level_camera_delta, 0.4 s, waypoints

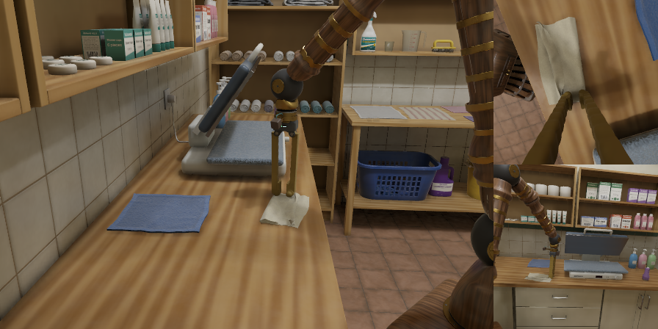R 117 492 1212, 0 100 -5, -96 1 27, 17. Camera 1415, 0 32 95, 100 0 0

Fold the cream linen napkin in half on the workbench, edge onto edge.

R512503497499500500558
